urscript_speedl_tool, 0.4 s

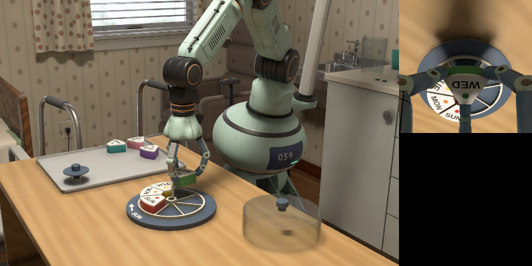R -43 473 1206, -1 100 -1, 55 0 -83, 60, tips 0 -36 146, 31 18 147, -36 20 147. Base. Camera 556, 0 30 96, 100 0 0

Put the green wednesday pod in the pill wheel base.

speedl(in_tool([-0.004, 0.000, 0.048, 0.00, -0.02, -0.05]), a=5)
rq_move(175)
set_thumb([0.000, 0.000, 0.000])
set_index([0.000, 0.000, 0.000])
set_middle([0.000, 0.000, 0.000])
set_base([0.000, 0.000, 0.000])
